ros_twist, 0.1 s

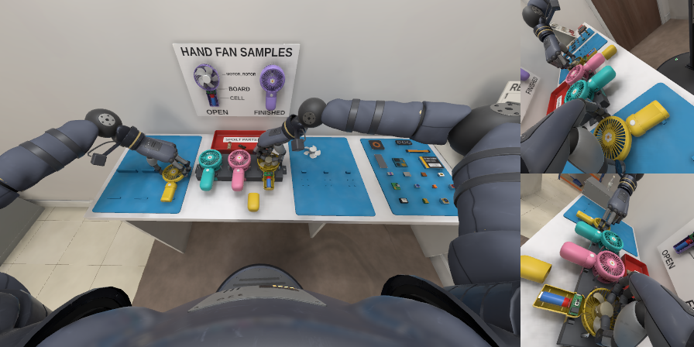R 505 -45 52, -5 0 -100, 31 95 -1, 10, tips 17 28 106, 18 63 108, 7 43 71, -10 40 63, -21 39 57. L 484 288 30, 0 0 -100, 5 100 0, 70, tips 15 -5 125, 24 -90 126, 6 -90 125, -10 -43 56, -22 -42 51. Base. Head -2 55. Camera 122 -3 521, 57 -2 -82, -4 -100 0

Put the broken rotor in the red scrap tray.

right_twist: {linear: {x: -0.008, y: -0.002, z: 0.022}, angular: {x: 0.00, y: 0.00, z: 0.00}}
right_gripper: {position: 0.000}
right_thumb: {thumb_x: 0.000, thumb_y: 0.000, thumb_z: 0.000}
right_index: {index_x: 0.000, index_y: 0.000, index_z: 0.000}
right_middle: {middle_x: 0.000, middle_y: 0.000, middle_z: 0.000}
right_ring: {ring_x: 0.000, ring_y: 0.000, ring_z: 0.000}
right_little: {little_x: 0.000, little_y: 0.000, little_z: 0.000}
left_twist: {linear: {x: 0.000, y: 0.000, z: 0.000}, angular: {x: 0.00, y: 0.00, z: 0.00}}
left_gripper: {position: 0.055}
left_thumb: {thumb_x: 0.000, thumb_y: 0.000, thumb_z: 0.000}
left_index: {index_x: 0.000, index_y: 0.000, index_z: 0.000}
left_middle: {middle_x: 0.000, middle_y: 0.000, middle_z: 0.000}
left_ring: {ring_x: 0.000, ring_y: 0.000, ring_z: 0.000}
left_little: {little_x: 0.000, little_y: 0.000, little_z: 0.000}
cmd_vel: {linear: {x: 0.000, y: 0.000}, angular: {z: 0.00}}
head: {pan: 0.00, tilt: 0.00}
